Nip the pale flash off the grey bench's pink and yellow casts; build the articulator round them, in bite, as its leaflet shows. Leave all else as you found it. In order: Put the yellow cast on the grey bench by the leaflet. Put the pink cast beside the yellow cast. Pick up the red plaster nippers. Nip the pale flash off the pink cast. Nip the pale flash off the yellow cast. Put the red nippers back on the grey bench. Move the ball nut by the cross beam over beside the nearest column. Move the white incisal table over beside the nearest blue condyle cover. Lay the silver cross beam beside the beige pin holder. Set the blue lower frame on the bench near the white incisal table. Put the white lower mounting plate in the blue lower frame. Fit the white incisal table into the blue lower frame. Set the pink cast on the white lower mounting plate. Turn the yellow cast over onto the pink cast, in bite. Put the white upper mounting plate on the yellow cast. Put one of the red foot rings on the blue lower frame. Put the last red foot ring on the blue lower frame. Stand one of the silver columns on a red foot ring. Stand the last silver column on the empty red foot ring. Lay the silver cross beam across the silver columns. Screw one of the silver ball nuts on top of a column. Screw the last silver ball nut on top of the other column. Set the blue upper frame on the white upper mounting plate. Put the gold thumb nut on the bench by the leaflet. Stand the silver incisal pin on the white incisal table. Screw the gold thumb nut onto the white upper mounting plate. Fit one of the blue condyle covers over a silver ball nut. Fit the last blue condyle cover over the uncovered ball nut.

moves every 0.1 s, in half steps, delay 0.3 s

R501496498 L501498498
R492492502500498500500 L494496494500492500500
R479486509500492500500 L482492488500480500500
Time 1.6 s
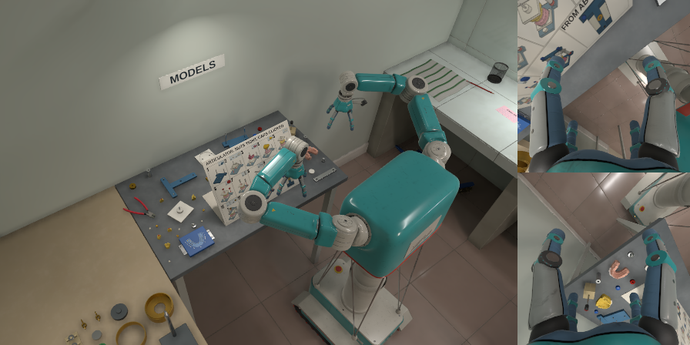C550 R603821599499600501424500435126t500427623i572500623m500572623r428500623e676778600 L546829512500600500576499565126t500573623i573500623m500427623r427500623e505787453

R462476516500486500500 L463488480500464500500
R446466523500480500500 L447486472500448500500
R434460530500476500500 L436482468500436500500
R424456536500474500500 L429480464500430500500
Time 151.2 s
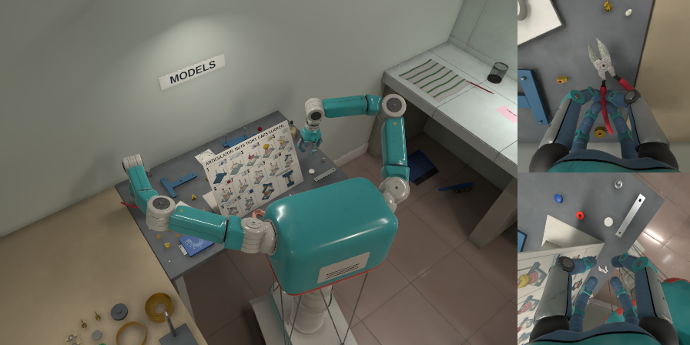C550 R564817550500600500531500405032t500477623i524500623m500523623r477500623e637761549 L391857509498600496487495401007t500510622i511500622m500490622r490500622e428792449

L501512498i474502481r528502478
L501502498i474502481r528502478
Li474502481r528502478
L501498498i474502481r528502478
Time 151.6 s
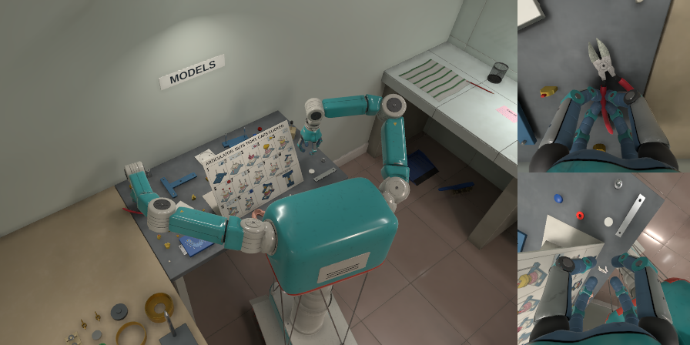C550 R564817550500600500531500405032t500477623i524500623m500523623r477500623e637761549 L391864509499600495487495401007t500510622i511500622m500490622r490500622e428795450

Li474502481r528502478
Lt500482488i476502484m500525482r526502481
R507506504500502500500 Lt500491496i488501494m500512494r513501493
R514518512500504500500 Lt500501500i501500500m500500501r499500500
R523532524500508500500 Lt500502500i501500500m500498500r499500500
R531544535500510500500 Lt500502499i503500499m500497499r498500499
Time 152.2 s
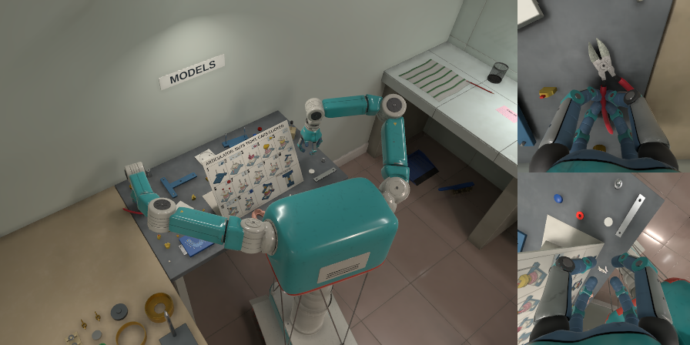C550 R564817550500600500531500405032t500477623i524500623m500523623r477500623e637761549 L391864509499600496487496401007t500510622i511500622m500490622r490500622e428795450

R540554544500512500500 L502486501t500503499i503500499m500496499r497500499
R545562547500512500500e536530508 L502468501t500509499i510500500m500489500r490500499
R547564548500514500500 L515446497t500514500i516500501m500484501r485500500e501468485
R547564548502514501500 L534432491t500510501i511500501m500488501r488500501
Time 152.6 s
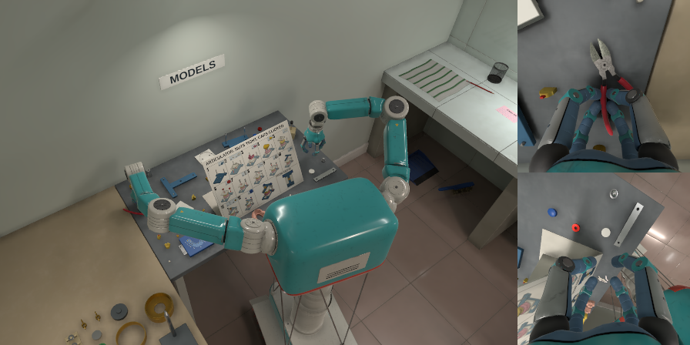C550 R569826556500600500525500403032t500477623i524500623m500523623r477500623e641765551 L391864509499600496487495401013t500514623i513500622m500487622r487500623e428795450

R543558543502512501500 L550432488500510500500i506500501m500494501r493500501
R539552537500512500500 L559440487501524498500r498500501
R528538529500510500500 L564446487501534498500
R521526520501506498500 L565450485501538498500
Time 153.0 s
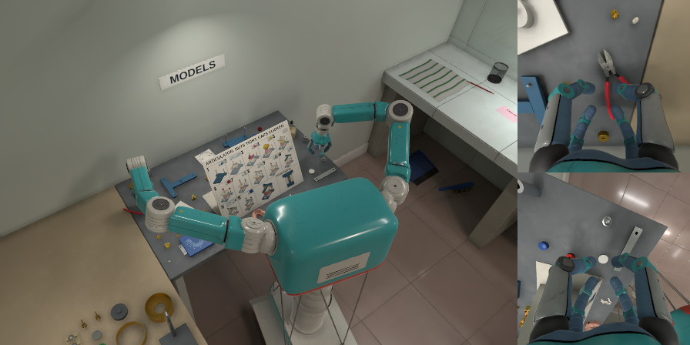C550 R579840567500600500515500401032t500477623i524500623m500523623r477500623e649772553 L396853509498600496486495401039t500526623i526500623m500473623r474500623e428789447

R514516512501504498500 L566452483499538497500
R508508507 L568454484500538496500
R504504502 L569456485502538496500
L569458485501538498500
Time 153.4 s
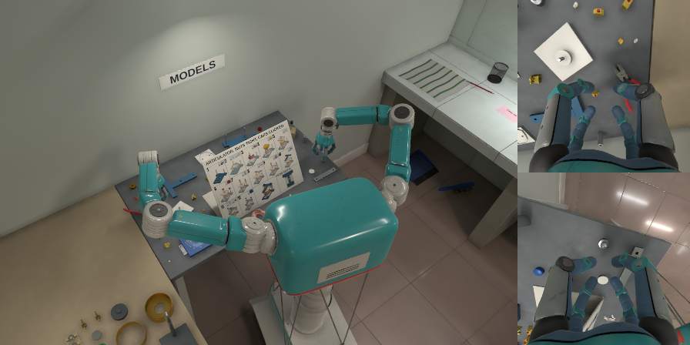C550 R585848573500600500509500400032t500477623i524500623m500523623r477500623e653777554 L409841506498600497461496408040t500527623i527500623m500473623r473500623e428783438

R501496498 L569460485501538498500
L569460485499538497500
L570462483499538497500
L570462483501538498500
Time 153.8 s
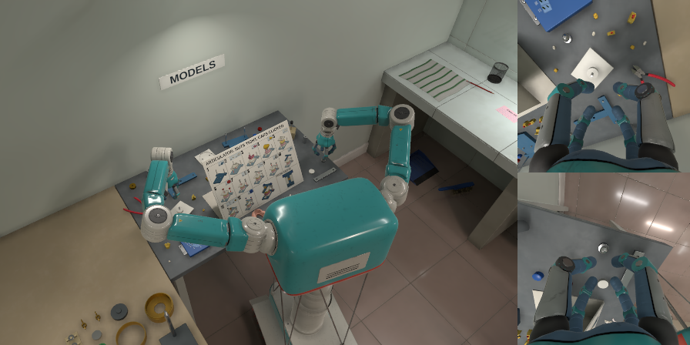C550 R586850574501600500508500400032t500477623i524500623m500523623r477500623e653778554 L425832503498600498436497423040t500527623i527500623m500473623r473500623e429779431

L572464484501538498500
L573464483501536498500
L573468483501536498500
L575468483501538498500
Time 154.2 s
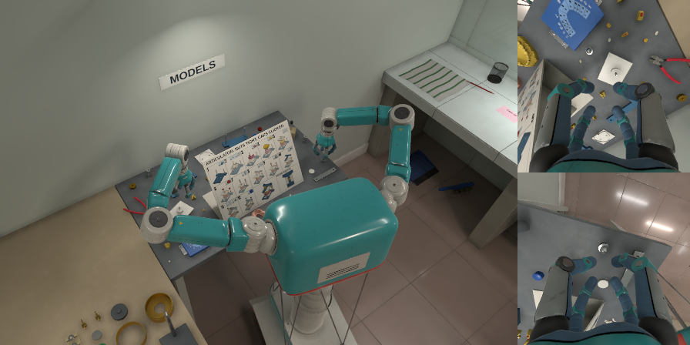C550 R586849574501600500508500400032t500477623i524500623m500523623r477500623e653778554 L440824499499600499417498444040t500527623i527500623m500473623r473500623e430777428

L569474485501536498500
L559480487501530498500
L545488488501522498500e503488506
L534494491501516498500
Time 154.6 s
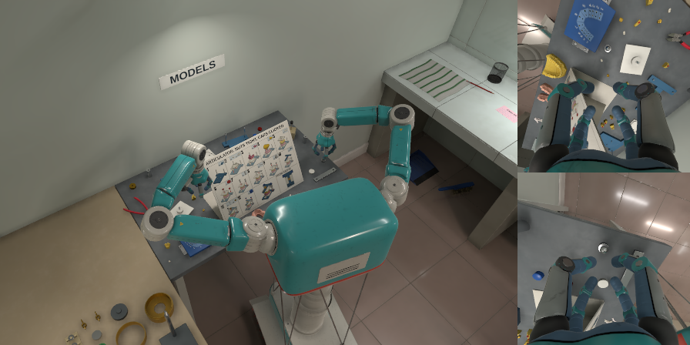C550 R586849574501600500508500400032t500477623i524500623m500523623r477500623e653778554 L456818496499600500405499470040t500527623i527500623m500473623r473500623e430775428

L522500494500510500500
L511504497500506500500
L504502500
hold
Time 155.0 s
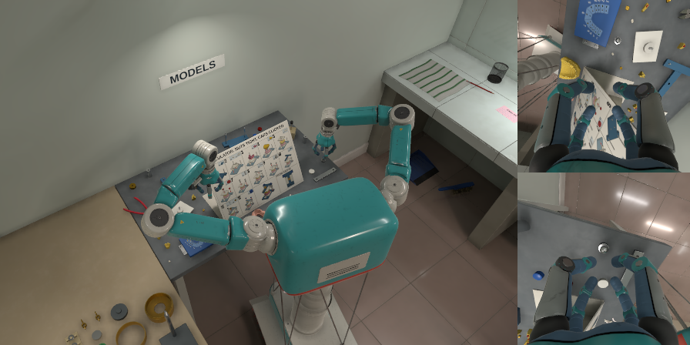C550 R586849574501600500508500400032t500477623i524500623m500523623r477500623e653778554 L465816494500600500401500485040t500527623i527500623m500473623r473500623e431773430

hold
R503508504
R507520508
R510530510
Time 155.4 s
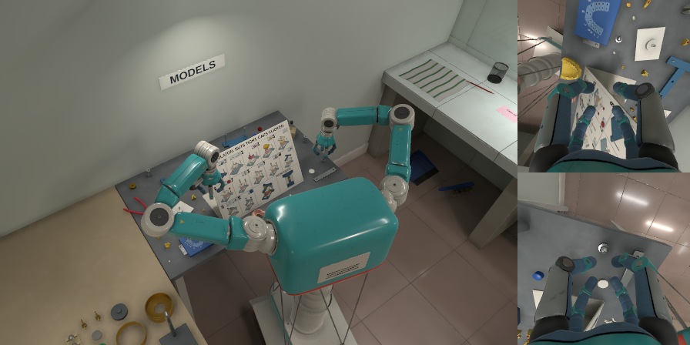C550 R586849574501600500508500400032t500477623i524500623m500523623r477500623e653778554 L466817494500600500401500487040t500527623i527500623m500473623r473500623e431773430

R509534509501500503500
R506538506e501512503
R505536503e495514504
R502530501
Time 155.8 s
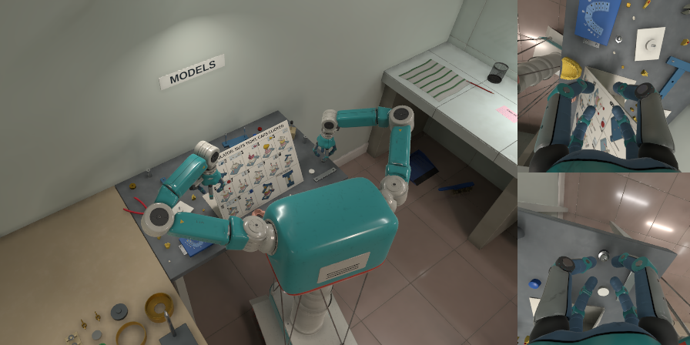C550 R587855576500600500508500400032t500477623i524500623m500523623r477500623e653780554 L466817494500600500401500487040t500527623i527500623m500473623r473500623e431773430

R503524499
R503516499
R501510498
Rr499500500
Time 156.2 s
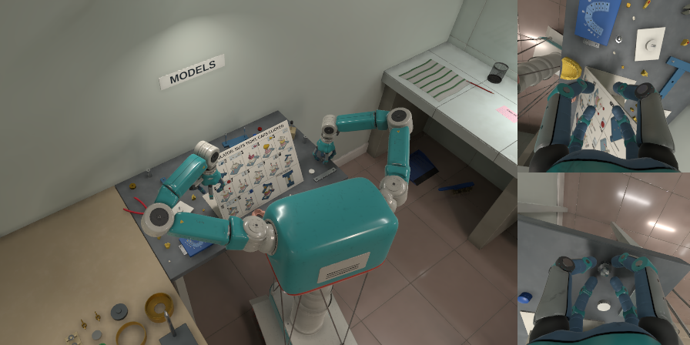C550 R588862577499600500508500400032t500477623i524500623m500523623r477500623e653784555 L466817494500600500401500487040t500527623i527500623m500473623r473500623e431773430

hold
Ri499500501
Rt500499501m500501501
Rt500503501i497500501m500497501r503500501
Rt500504500i496500500m500496500
R501506498t500505500i495500500m500495500r505500500
Rt500506500i494500500m500494500r506500500
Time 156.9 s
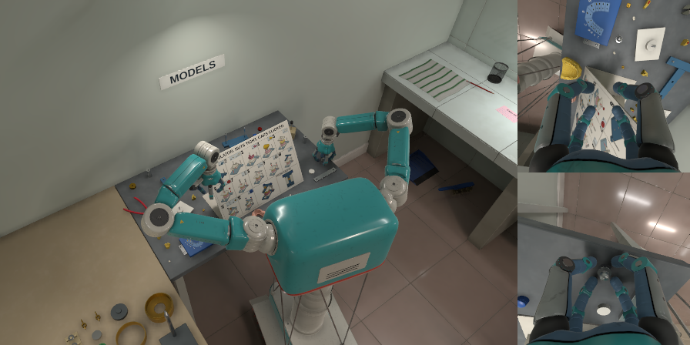C550 R588864577499600501508501400032t500477623i523500623m500523623r477500623e653785556 L466817494500600500401500487040t500527623i527500623m500473623r473500623e431773430

Rt500505500i495500500m500495500
Rt500505500i495500500m500495500r505500500
Rt500506500i494500500m500495500r506500500
Rt500502500m500499500r506500500
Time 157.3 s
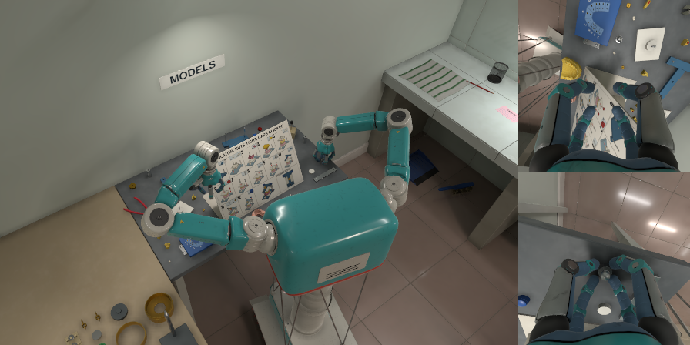C550 R587864577499600501508501400021t500483623i519500623m500518623r482500623e653785556 L466817494500600500401500487040t500527623i527500623m500473623r473500623e431773430

Rt500500499i500500499r506500499
Rt500504498i495500498m500495498r503500498
Rt500508497i490500496m500490496r508500496
Rt500511495i485500493m500486493r511500493
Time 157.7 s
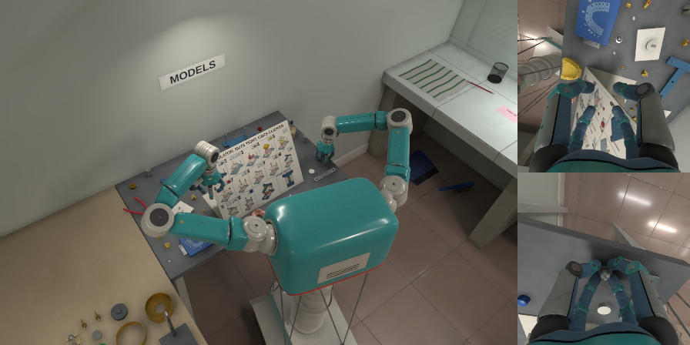C550 R587863577499600501508501400017t500485624i516500624m500516624r487500624e653785556 L466817494500600500401500487040t500527623i527500623m500473623r473500623e431773430

Ri486500494r512500494
Rr511500495
Rt500509496r510500495
hold
hold
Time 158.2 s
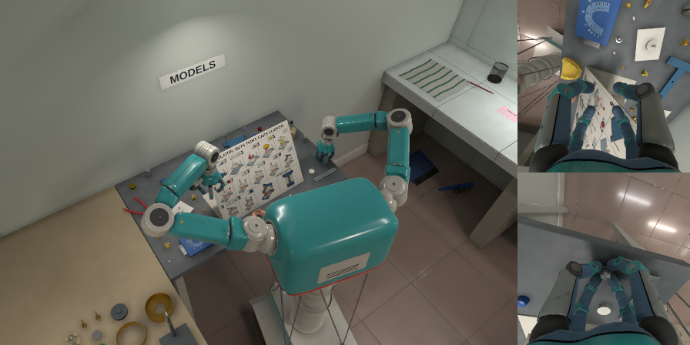C550 R588864577499600501508501400014t500487623i516500623m500515623r488500623e653785556 L466817494500600500401500487040t500527623i527500623m500473623r473500623e431773430

R501490498
R499472502
R485458519
R468454538
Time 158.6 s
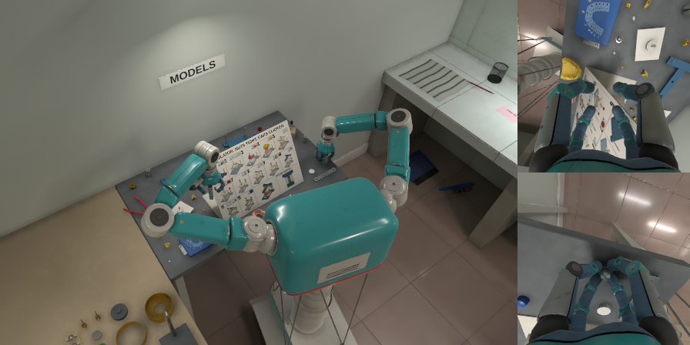C550 R588864577499600501508501400014t500487623i516500623m500515623r488500623e653785556 L466817494500600500401500487040t500527623i527500623m500473623r473500623e431773430

R452466556
R444486565i486500493m501487494e427512513
R453510554m501487494e433518510
R468526538502500501500m502487494
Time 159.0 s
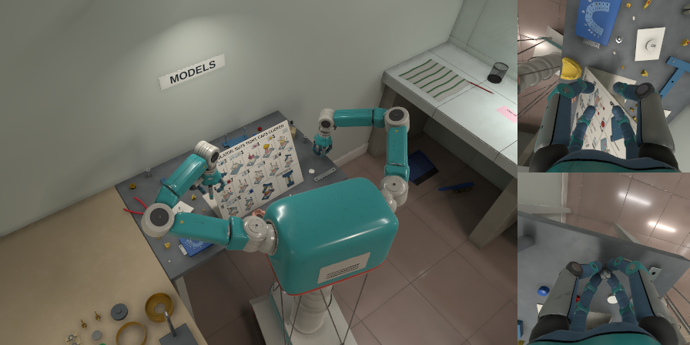C550 R583856583499600500508500400014t500487624i516500624m500515623r488500623e650783556 L466817494500600500401500487040t500527623i527500623m500473623r473500623e431773430

R485534519m502487494
R494532506m502487494
R500522500m502487494
R501510498m502487494
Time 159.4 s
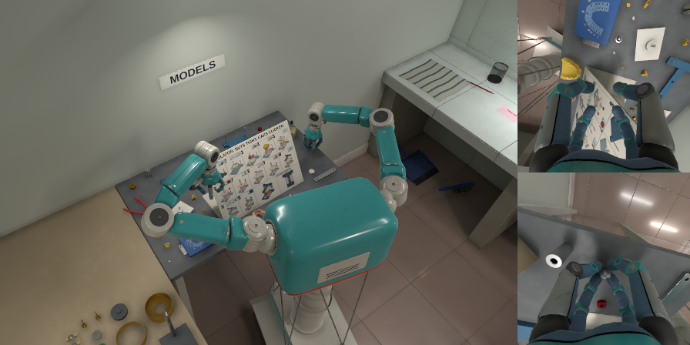C550 R574859593499600500508500400014t500487624i516500624m500515623r488500623e636787558 L466817494500600500401500487040t500527623i527500623m500473623r473500623e431773430

R501502498m502487494
Rm502487494
Rm502487494
Rm502487494
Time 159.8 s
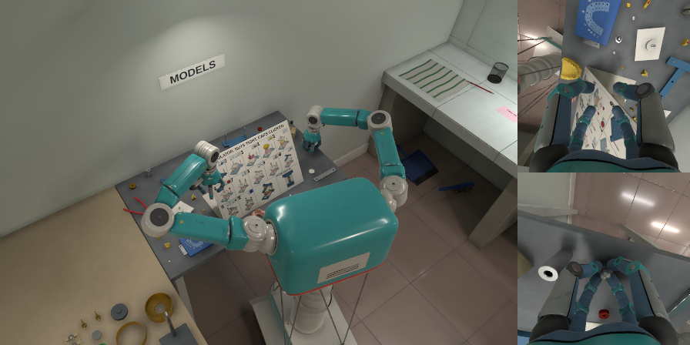C550 R574863594499600501508501400014t500487624i516500623m500515623r488500623e635790559 L466817494500600500401500487040t500527623i527500623m500473623r473500623e431773430

Rt500507496i489500495m502490495r507500496
Rt500502499i496500499m501497499r503500499
R501498498t500499500i501500500m500501500r499500500
Rt500498500i502500500m500502500r498500500
R501496498t500497500i504500500m500503500r497500500
R501482498t500496500i505500500m500504500r496500500
R502464496t500487500i512500500m500512500r488500500
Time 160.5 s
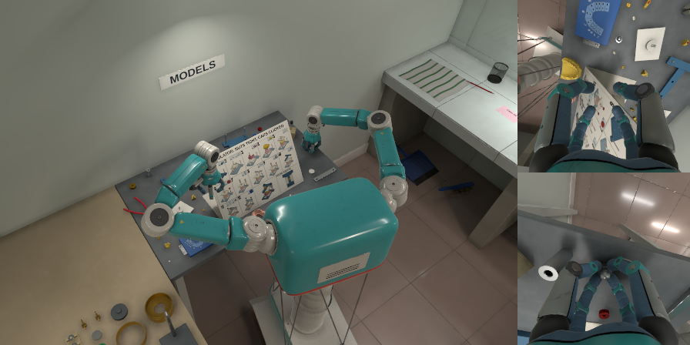C550 R573863594499600501508501400016t500486624i516500624m500516624r487500623e635790559 L466817494500600500401500487040t500527623i527500623m500473623r473500623e431773430

R501446485500502500500t500489500i508500500m500509500
R498438470500504500500
R498444444500514500500t500498499e522452489
R498456419500524500500r498500500
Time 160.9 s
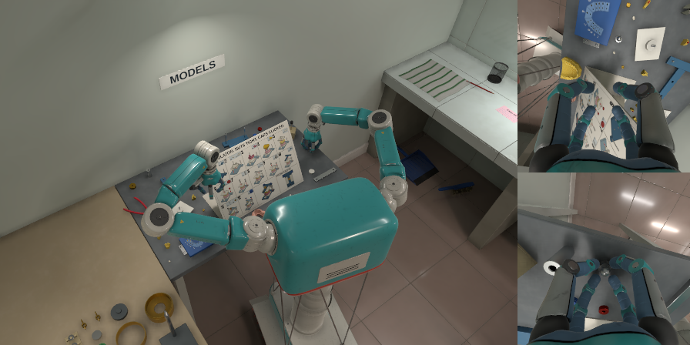C550 R574860594499600501508501400027t500480624i522500624m500521624r482500623e636789558 L466817494500600500401500487040t500527623i527500623m500473623r473500623e431773430

R497466408500528500500
R496476407500528500500
R495488416498524499500
R497496430498520499500e501480494
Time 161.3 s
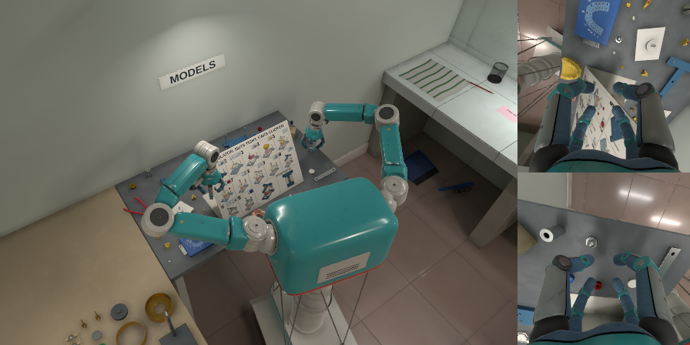C550 R573849582499600501498501400040t500473623i527500624m500527624r474500623e640779556 L466817494500600500401500487040t500527623i527500623m500473623r473500623e431773430

R498504449498516499500
R498510465500512500500
R500512479500508500500
R500508491
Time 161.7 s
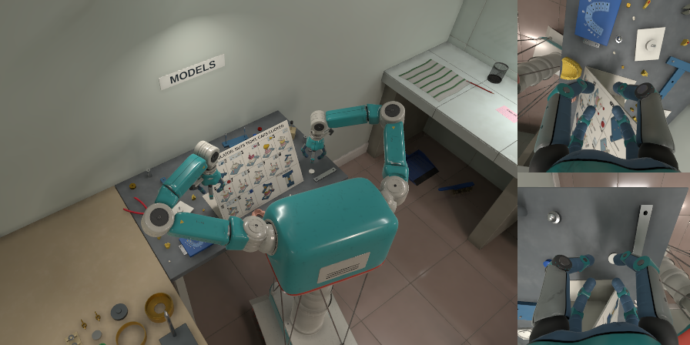C550 R573846564499600501480501402040t500473623i527500624m500527624r474500623e643774555 L466817494500600500401500487040t500527623i527500623m500473623r473500623e431773430

R501504498
hold
hold
hold
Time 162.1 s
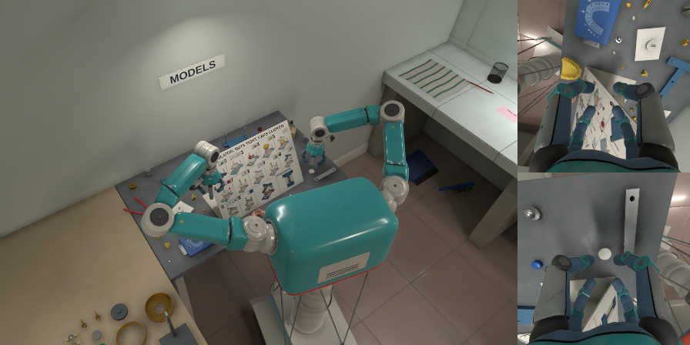C550 R572849559500600500474500404040t500473623i527500624m500527624r474500623e642774555 L466817494500600500401500487040t500527623i527500623m500473623r473500623e431773430

hold
R501508498500502500500
R501522498
R502532496
R500536496
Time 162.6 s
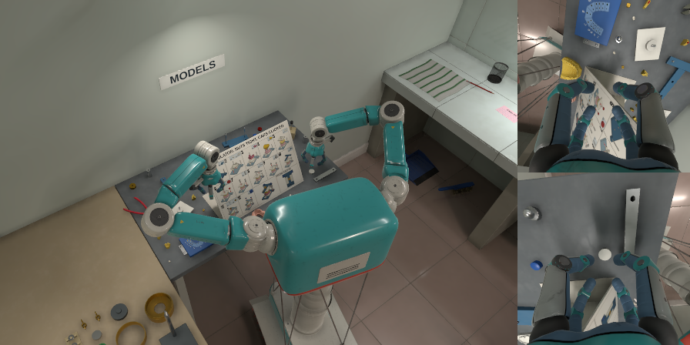C550 R572849559499600500474500404040t500473623i527500624m500527624r474500623e642774555 L466817494500600500401500487040t500527623i527500623m500473623r473500623e431773430

R501538498
R501536498
R501530498
R501524498
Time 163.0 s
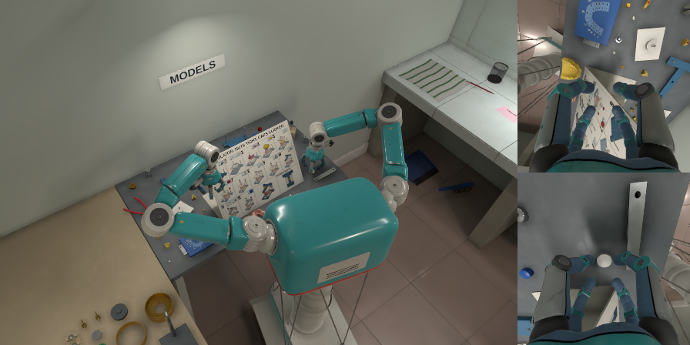C550 R572857559500600500473500404040t500473623i527500624m500527624r474500623e641778556 L466817494500600500401500487040t500527623i527500623m500473623r473500623e431773430

R501516498e490506501
R500508500
R500508500i499500500
L500498500
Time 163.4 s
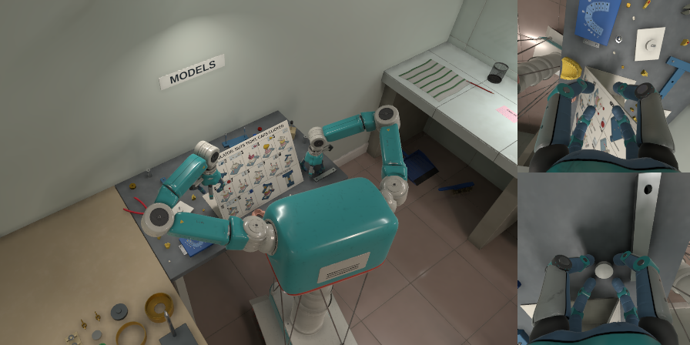C550 R573864559500600500473500404040t500473623i527500623m500527623r474500623e640782557 L466817494500600500401500487040t500527623i527500623m500473623r473500623e431773430

Ri499500500
hold
Rt500503500i495500500m500496500r503500500
Rt500504500m500495500r504500500
Rt500504500r504500500
Rt500504500i495500500m500495500r504500500
Rt500504500i495500500m500495500r504500500
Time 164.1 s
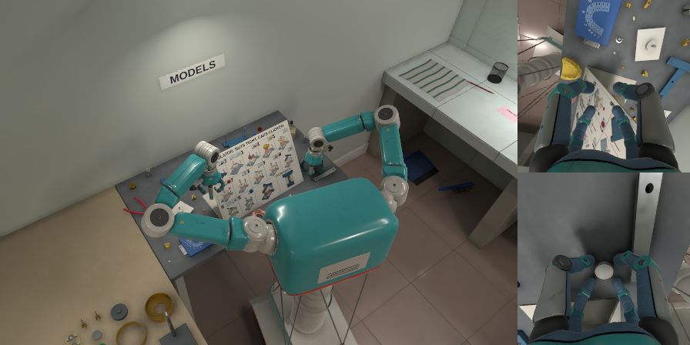C550 R572864559499600500473500404038t500475623i527500623m500526623r474500623e640782557 L466817494500600500401500487040t500527623i527500623m500473623r473500623e431773430

Rt500504500i495500500m500495500r504500500
Rt500504500i495500500m500495500r504500500
Rt500504500i495500500m500495500r504500500
Rt500504500i495500500m500495500r504500500
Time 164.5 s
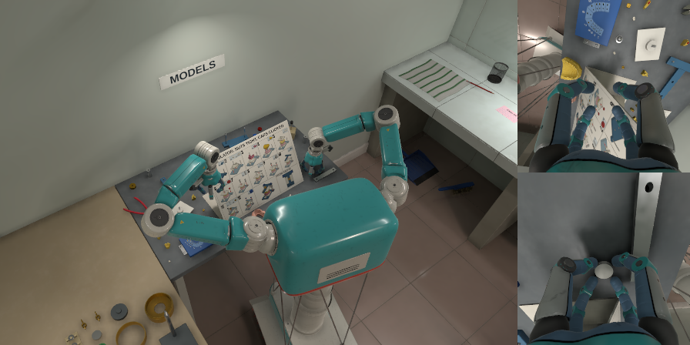C550 R572864559499600500473500404030t500480623i524500623m500523623r479500623e640782557 L466817493500600500401500487040t500527623i527500623m500473623r473500623e431773430

Rt500504500i495500500m500495500r505500500
Rt500499500i495500500m500499500r505500500
Rt500501499i498500499m500497499r501500499
R502508501501500498500t500505498i493500497m500492497r506500497
